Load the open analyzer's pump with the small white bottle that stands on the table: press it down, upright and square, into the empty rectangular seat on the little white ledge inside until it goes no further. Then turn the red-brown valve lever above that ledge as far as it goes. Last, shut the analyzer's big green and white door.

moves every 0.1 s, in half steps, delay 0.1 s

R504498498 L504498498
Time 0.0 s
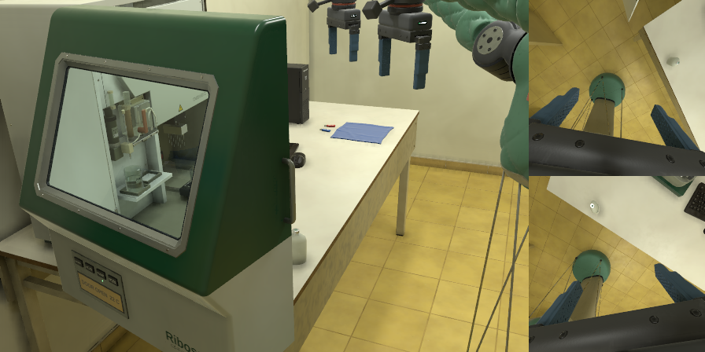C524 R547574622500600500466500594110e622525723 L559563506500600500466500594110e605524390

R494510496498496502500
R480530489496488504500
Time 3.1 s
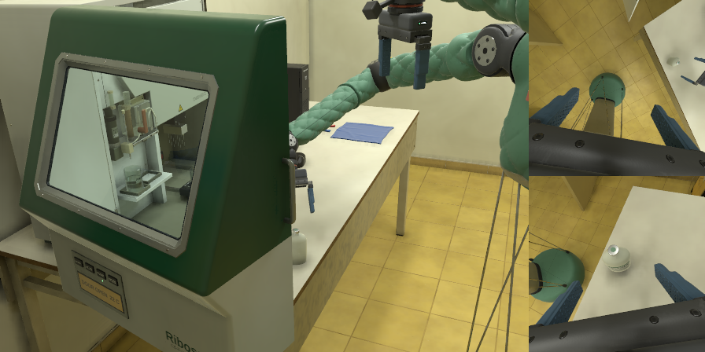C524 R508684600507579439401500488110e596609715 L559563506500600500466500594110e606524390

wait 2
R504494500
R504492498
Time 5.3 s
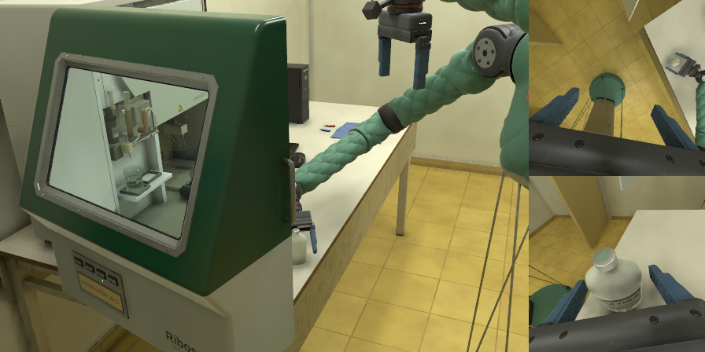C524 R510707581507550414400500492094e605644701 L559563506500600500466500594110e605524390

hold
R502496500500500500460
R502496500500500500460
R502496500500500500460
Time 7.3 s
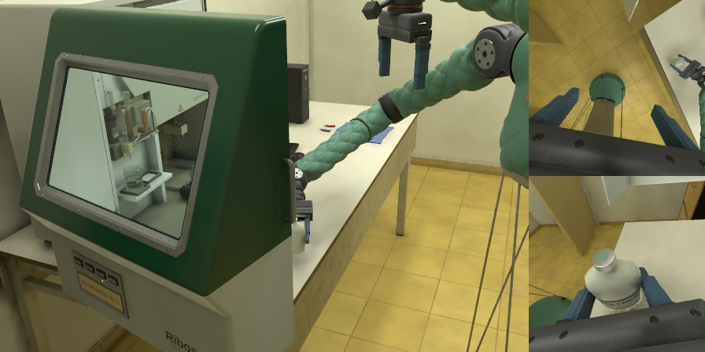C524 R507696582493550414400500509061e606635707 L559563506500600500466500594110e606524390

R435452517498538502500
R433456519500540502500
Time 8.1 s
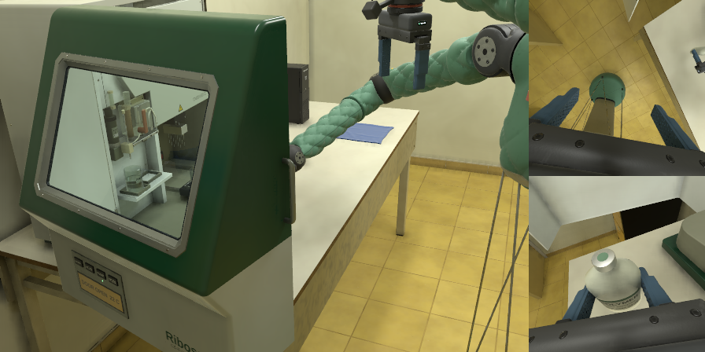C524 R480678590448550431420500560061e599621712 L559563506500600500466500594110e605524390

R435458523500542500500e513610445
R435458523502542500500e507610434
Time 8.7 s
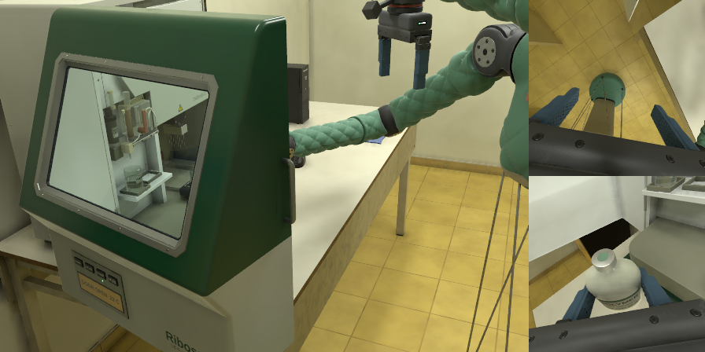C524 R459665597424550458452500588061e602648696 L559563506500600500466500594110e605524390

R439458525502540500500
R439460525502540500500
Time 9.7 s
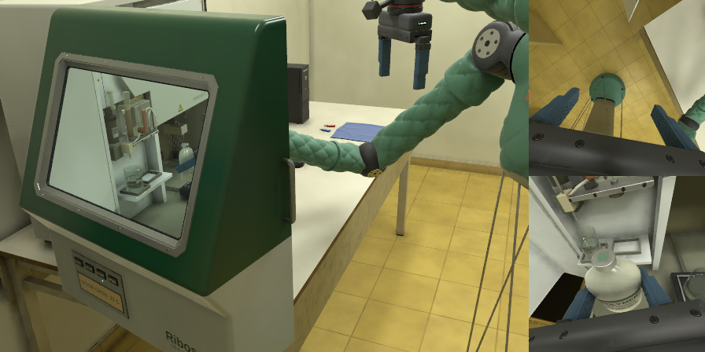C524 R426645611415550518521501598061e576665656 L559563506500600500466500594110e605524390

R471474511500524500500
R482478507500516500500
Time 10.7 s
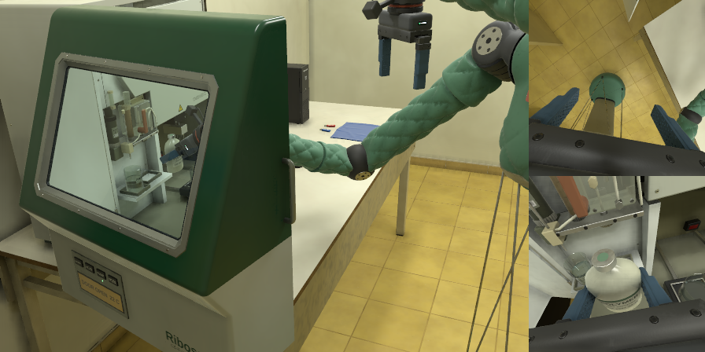C524 R418639614420550534539500592061e566663646 L559563506500600500466500594110e605524390

R504496498500502500500
hold
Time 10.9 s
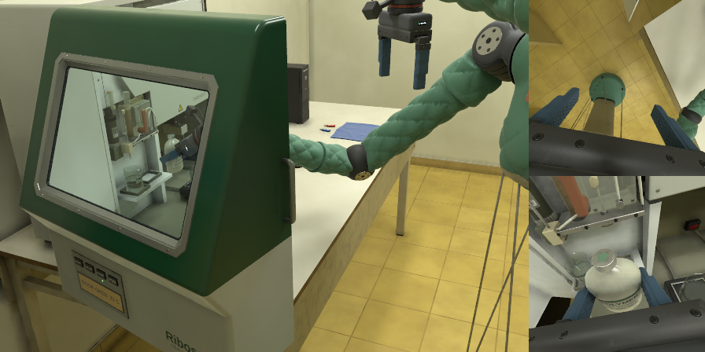C524 R418639614420550534539500592061e566663646 L559563506500600500466500594110e605524390

hold
hold
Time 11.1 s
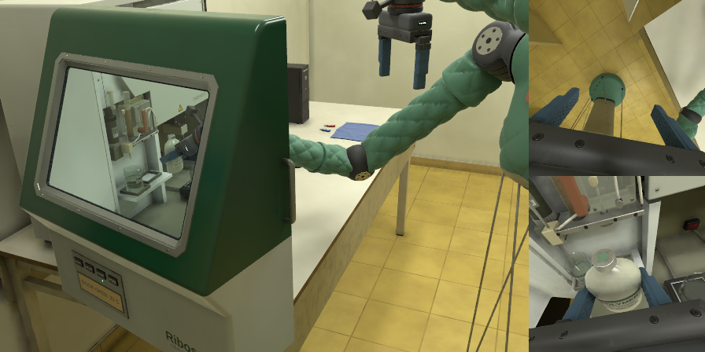C524 R418640614421550535540500592061e566663646 L559563506500600500466500594110e605524390

R492504504
R477514511500504500500
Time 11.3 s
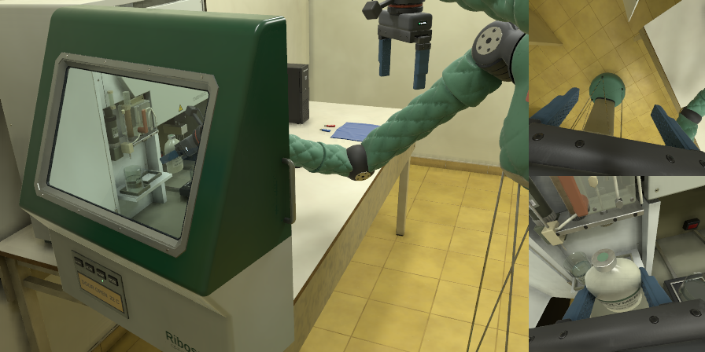C524 R418640614421550535540500592061e566663646 L559563506500600500466500594110e605524390

R463524518498506500500
R457526520
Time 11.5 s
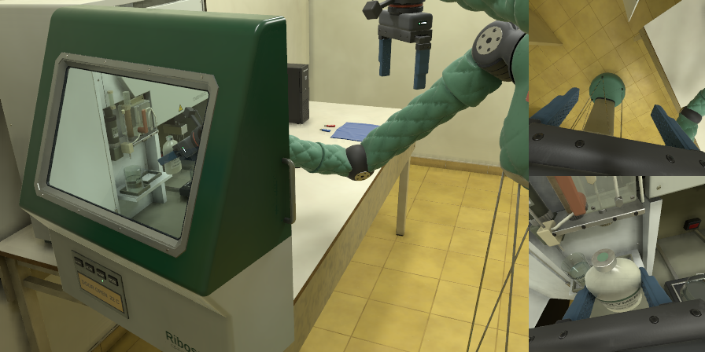C524 R416641615421550536541500591061e565662645 L559563506500600500466500594110e605524390

R451522524500502500500
R451510522
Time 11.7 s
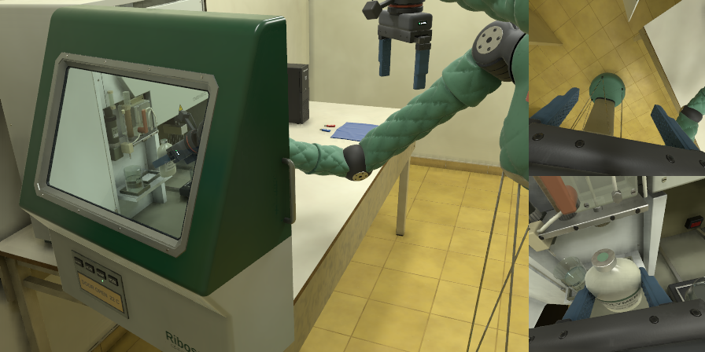C524 R411645618422551537543500590061e563661643 L559563506500600500466500594110e605524390

R451502522
R455498520
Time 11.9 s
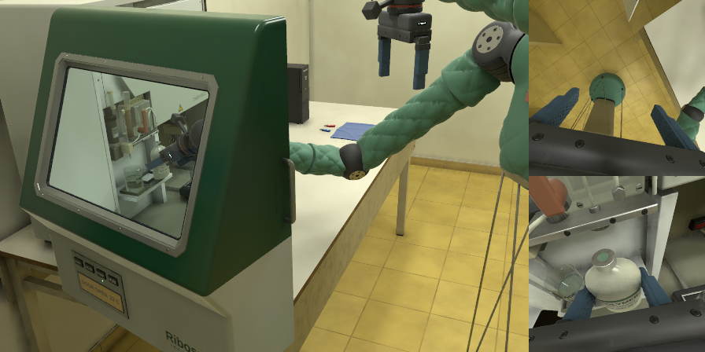C524 R405647620422551537543500590061e561659641 L559563506500600500466500594110e605524390

R463494516
R469494513
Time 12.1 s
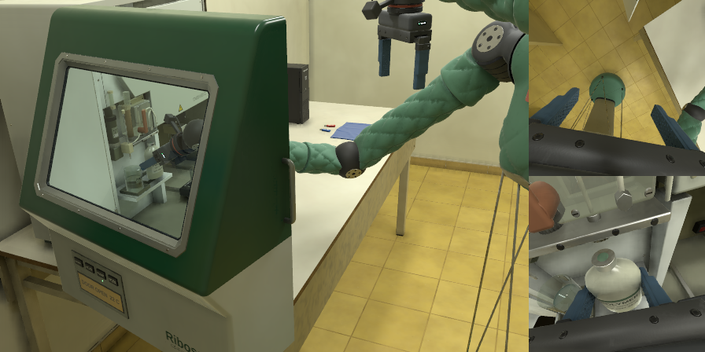C524 R400647622422551537543500590061e558657640 L559563506500600500466500594110e605524390

R482496509
R490496506
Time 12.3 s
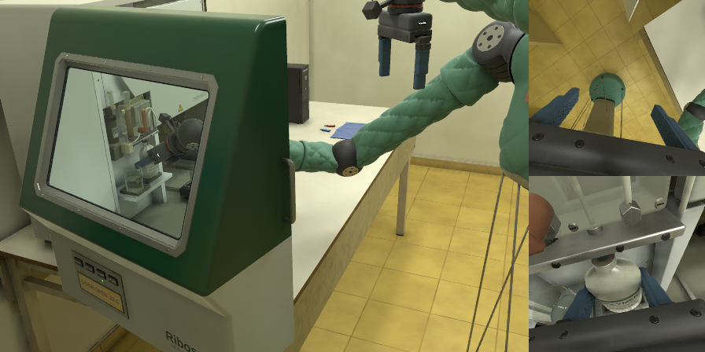C524 R396647624422551537543500590061e556655639 L559563506500600500466500594110e605524390

R496500502
R500504500
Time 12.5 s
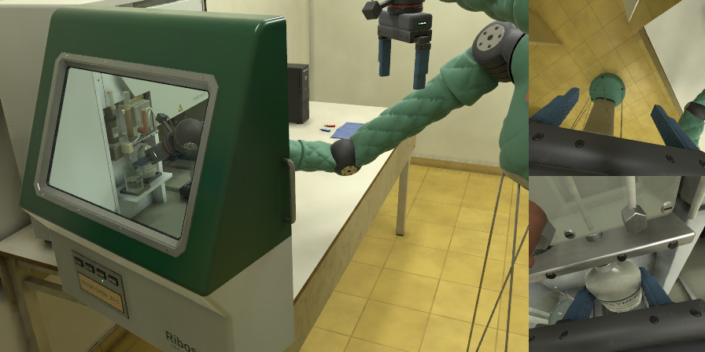C524 R395647625422551537543500590061e555655639 L559563506500600500466500594110e605524390

R502508500
R504508500e492494492
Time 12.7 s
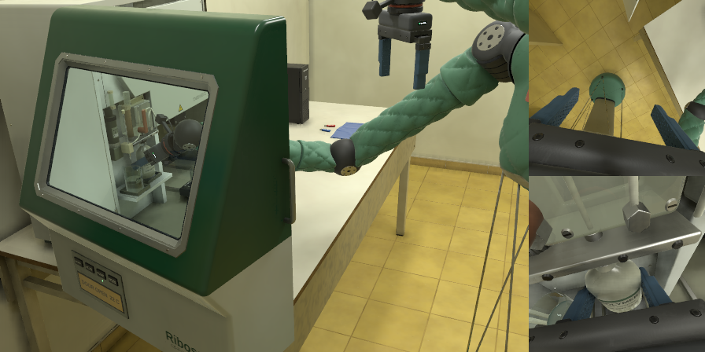C524 R394648625422551537543500590061e555655639 L559563506500600500466500594110e605524390

R504508498e492494492
R502506498
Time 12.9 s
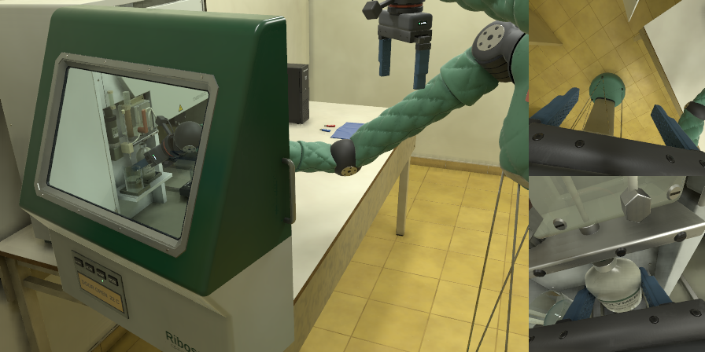C524 R394650625422551537543500590061e555655639 L559563506500600500466500594110e605524390

R502504498
hold
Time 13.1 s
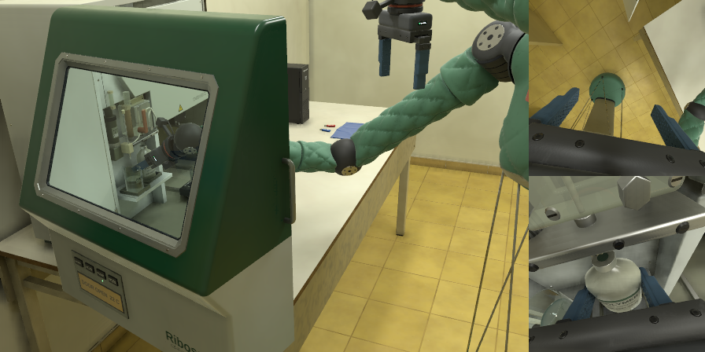C524 R394650625422550537543500590061e555655639 L559563506500600500466500594110e605524390

R504500498500500500500
hold
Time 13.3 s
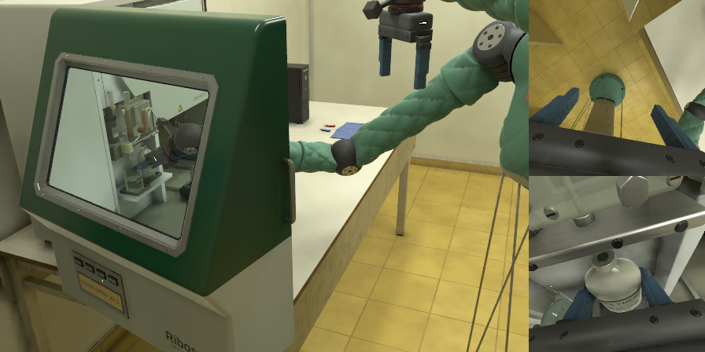C524 R394650625422550537543501590061e555655639 L559563506500600500466500594110e605524390

R502502498500500500515
hold
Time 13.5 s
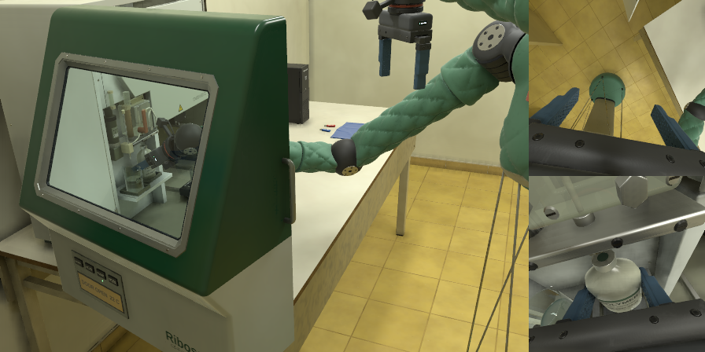C524 R394650625422550537543501590061e555655639 L559563506500600500466500594110e605524390

hold
hold
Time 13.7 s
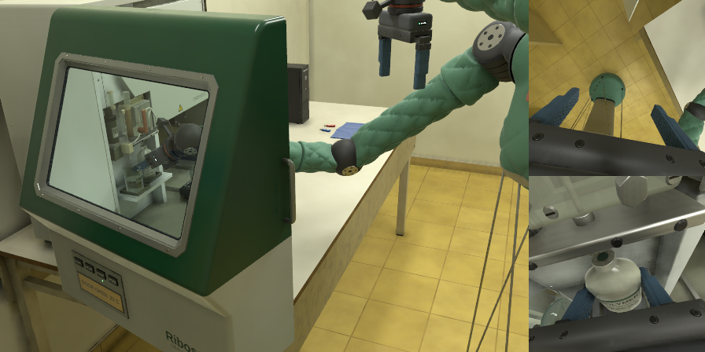C524 R394651625422550537543501590074e555655639 L559563506500600500466500594110e605524390

R504492498
hold
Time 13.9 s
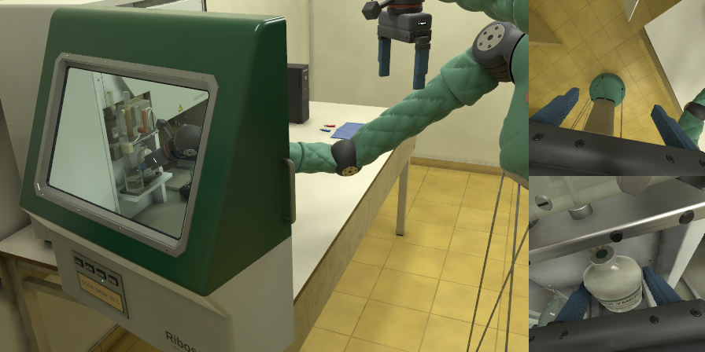C524 R394652625422550537543501590076e555655639 L559563506500600500466500594110e605524390

hold
hold
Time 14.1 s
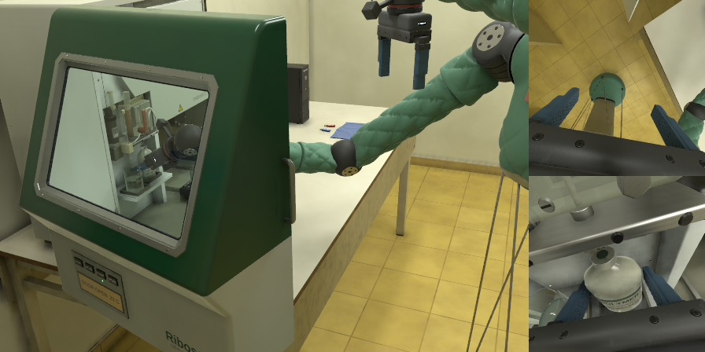C524 R394651625422550537543501590076e555655639 L559563506500600500466500594110e605524390

hold
hold
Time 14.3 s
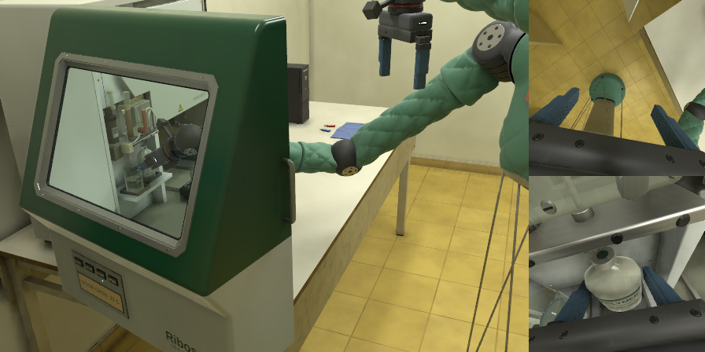C524 R394651625422550537543501590076e555655639 L559563506500600500466500594110e605524390

hold
R520492491
R539488484502498502500
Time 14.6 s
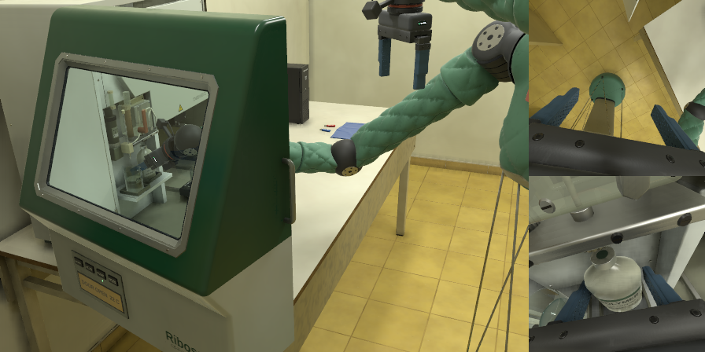C524 R394651625422550537543501590076e555655639 L559563506500600500466500594110e605524390

R557484477504496504500
R565480473504496506500
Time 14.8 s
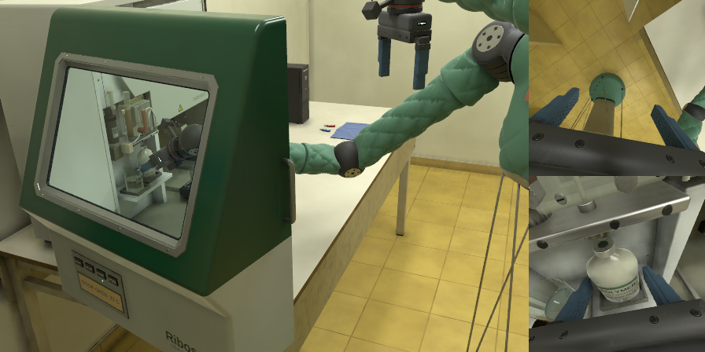C524 R399650623421549537542500591076e558657640 L559563506500600500466500594110e605524390

R568472469504496508500
R555462473506496510487
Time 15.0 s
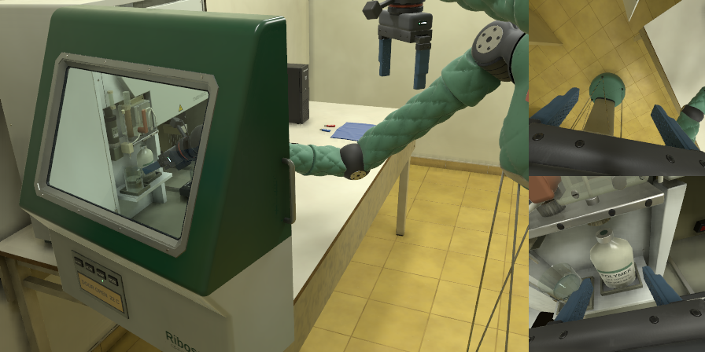C524 R406648619419547536541500591076e562660643 L559563506500600500466500594110e605524390

R533436478507498516500e506502506
R511412482509500522474e488490501
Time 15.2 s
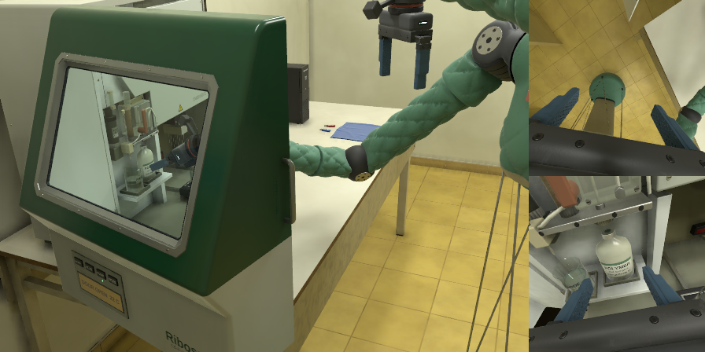C524 R411644617417543535539500592073e566663645 L559563506500600500466500594110e605524390

R499390486511500527500e478482495
R497388486513500527488e474482491
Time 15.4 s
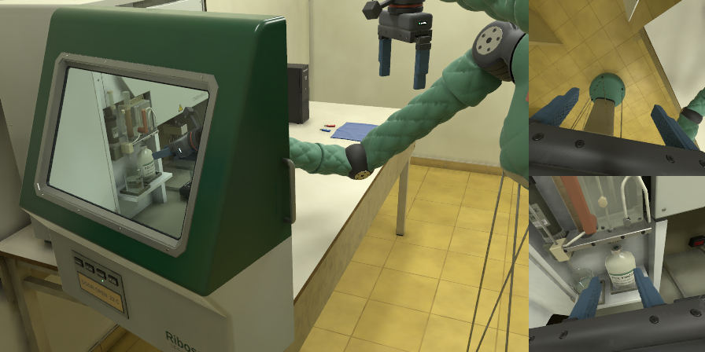C524 R411634615414534537539500592050e566662646 L559563506500600500466500594110e605524390

R497382486513500529500e472478489
R495388486513500529496e471478487
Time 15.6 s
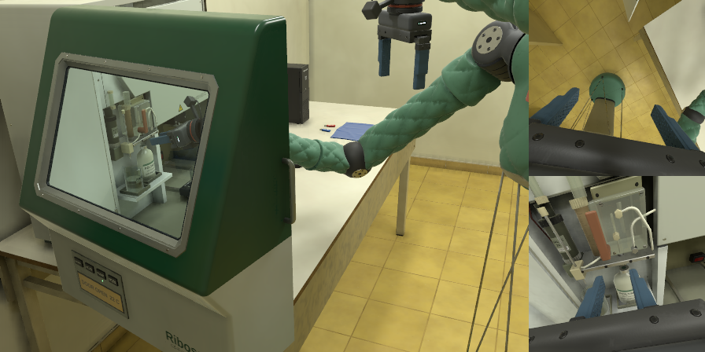C524 R411623614411524538539500592038e564660646 L559563506500600500466500594110e605524390

R486408493509500522500
R480444501505500514500
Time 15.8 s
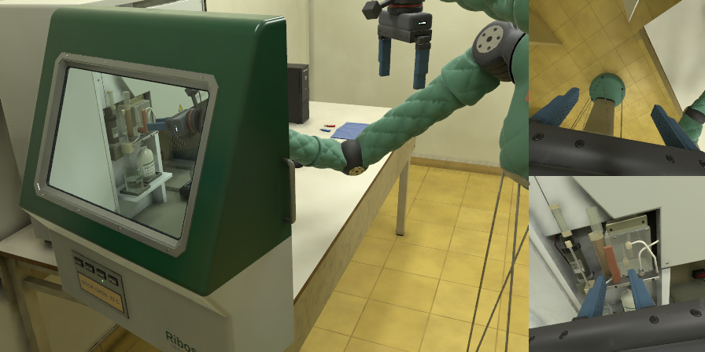C524 R410612613409514539539500592034e561658646 L559563506500600500466500594110e605524390

R476470507504500508500
R476488509
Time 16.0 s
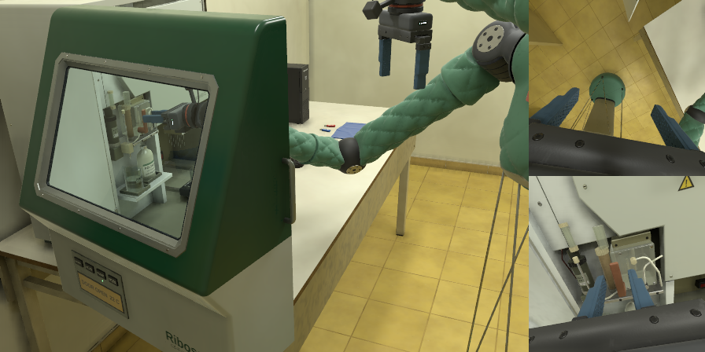C524 R407607613409509539540500592034e559656645 L559563506500600500466500594110e605524390

R482496509
R490496506
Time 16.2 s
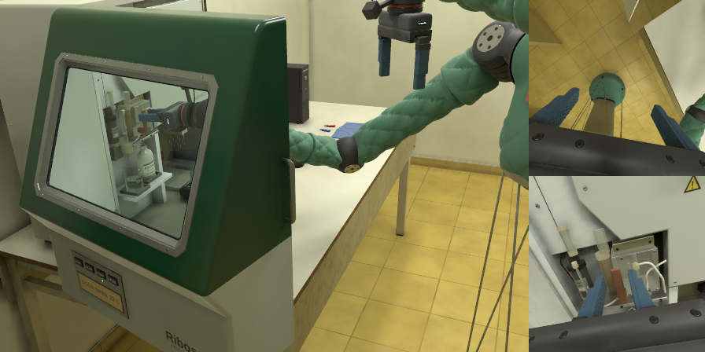C524 R404607614408509539539500592034e558655644 L559563506500600500466500594110e605524390

hold
hold
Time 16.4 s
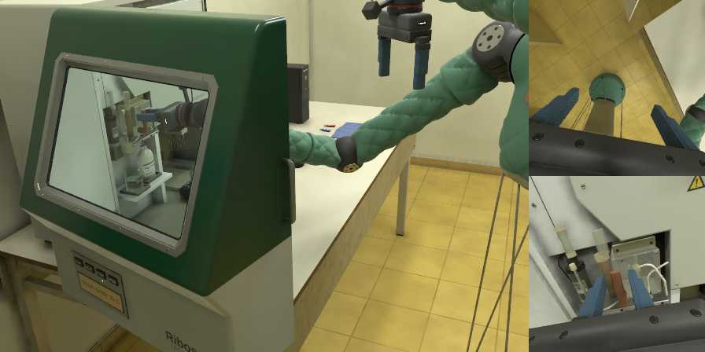C524 R403607615408508539539500592034e557654644 L559563506500600500466500594110e605524390

R504496498500500500466
hold
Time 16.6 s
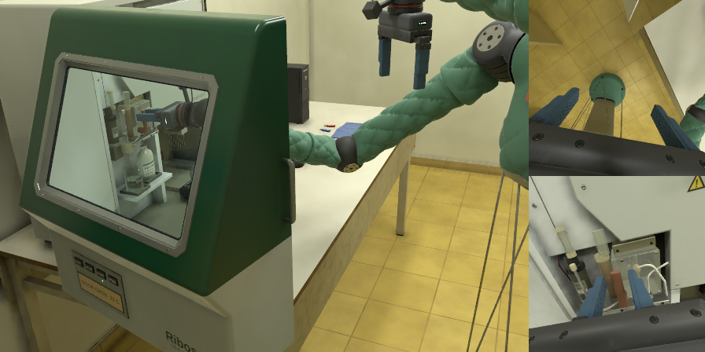C524 R403607615408508539539500592034e557654644 L559563506500600500466500594110e605524390

R502496500
hold
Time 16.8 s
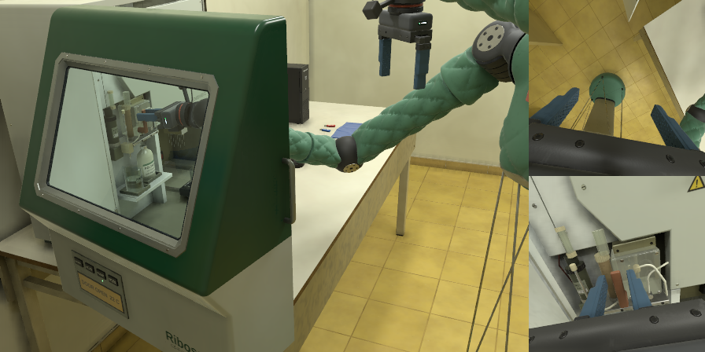C524 R403607615408509539539500592020e557654644 L559563506500600500466500594110e605524390

hold
hold
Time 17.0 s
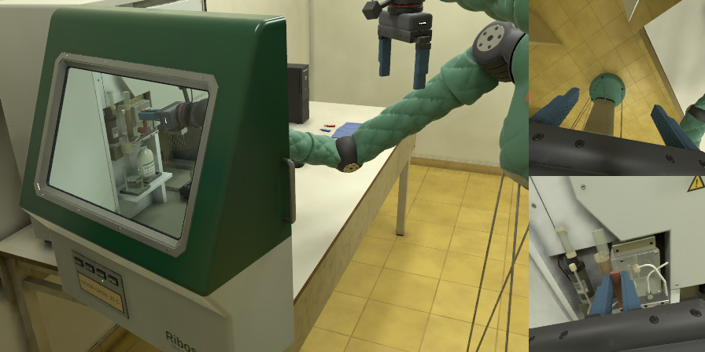C524 R403607615408509539539500592014e557654644 L559563506500600500466500594110e605524390

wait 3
R500496494514500495500
R497496488529500489500
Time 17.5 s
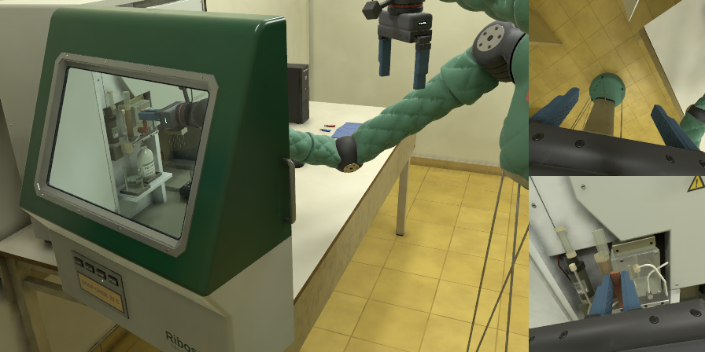C524 R403607615408509539539499592014e557654644 L559563506500600500466500594110e605524390

R497498486535500486500
R497498486533500485500e478472505
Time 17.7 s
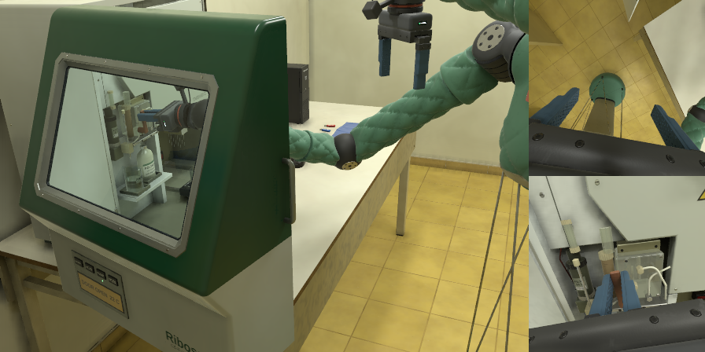C524 R402607613409508540539486591014e556652645 L559563506500600500466500594110e605524390

R497500486535500486500
R497500486535500486500
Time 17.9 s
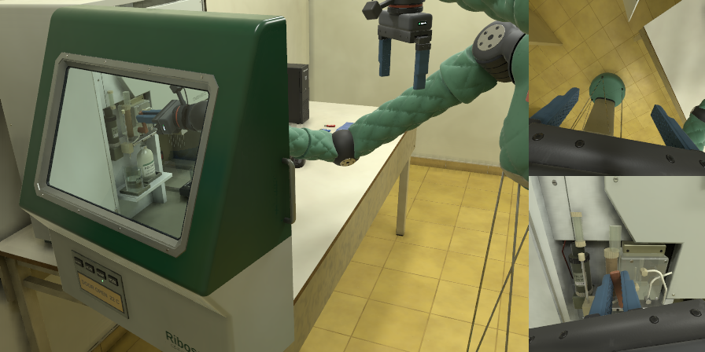C524 R402607612409508542538473588014e555650647 L559563506500600500466500594110e605524390

R497502486533500485500
R497502486533500485500
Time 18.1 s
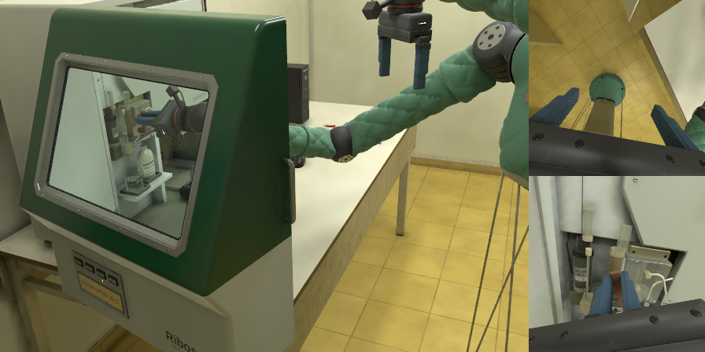C524 R401608611410508543536459584014e553647649 L559563506500600500466500594110e605524390

R497504488533500485500
R499504488535500486500
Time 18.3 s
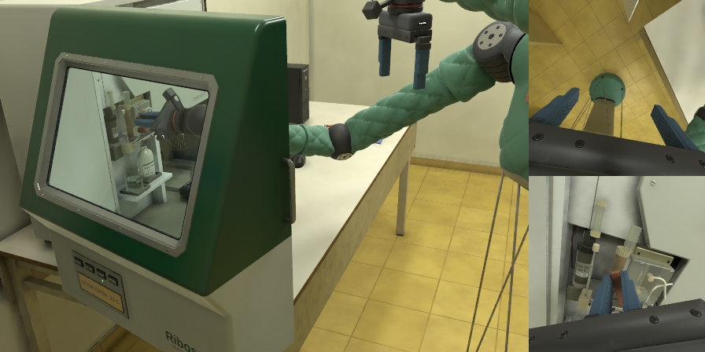C524 R401609609410507544534448578014e552645649 L559563506500600500466500594110e605524390

R499504488535500486500
R499506488533500485500
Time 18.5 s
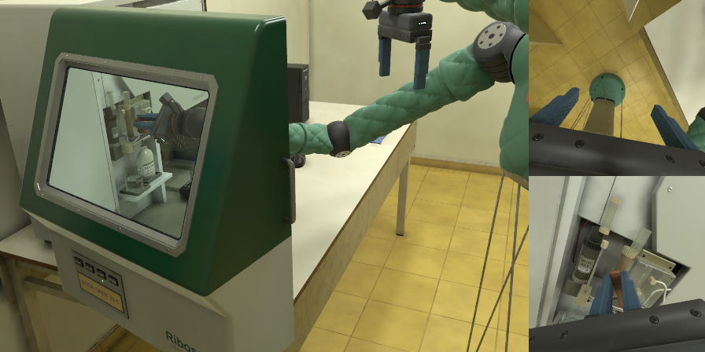C524 R400610608411506544531436571014e551643650 L559563506500600500466500594110e605524390

R498506490533500485500e482476497
R498506490533500485500e484478497
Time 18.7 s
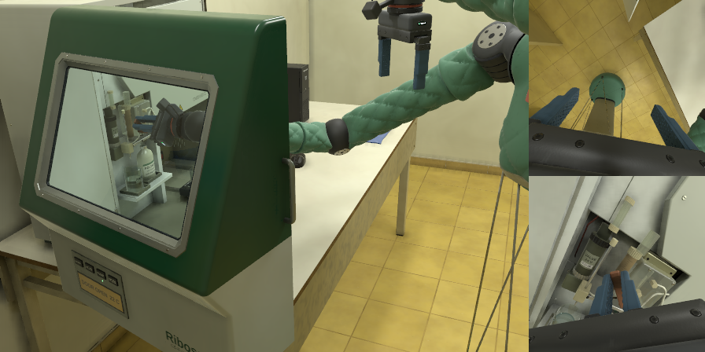C524 R400611607411506545527427562014e550642651 L559563506500600500466500594110e605524390

R498508492533500485500
R498508492535500486500
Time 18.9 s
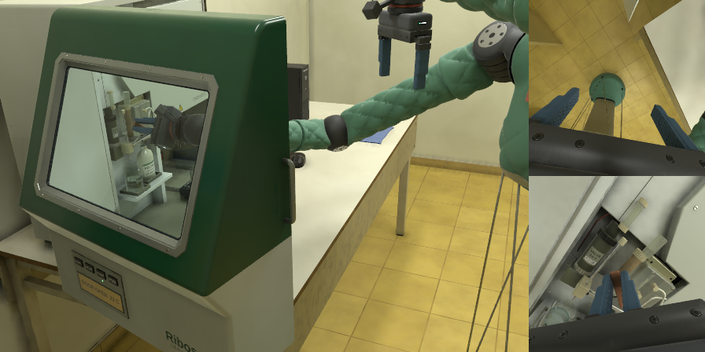C524 R399612606411505546523418553014e549639652 L559563506500600500466500594110e605524390

R500508492533500485500
R500508494533500485500
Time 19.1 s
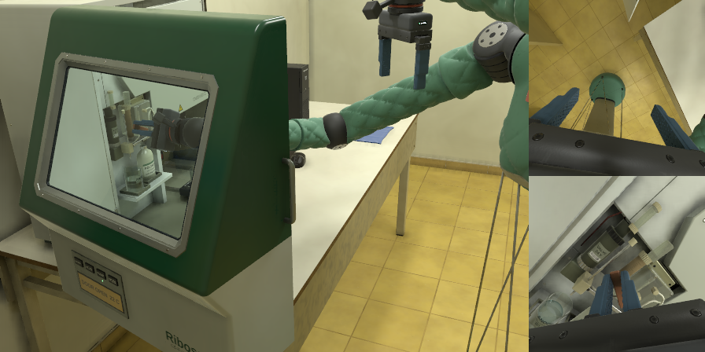C524 R399613606412504546518411542014e548637653 L559563506500600500466500594110e605524390

R500510494535500486500
R500510496533500485500
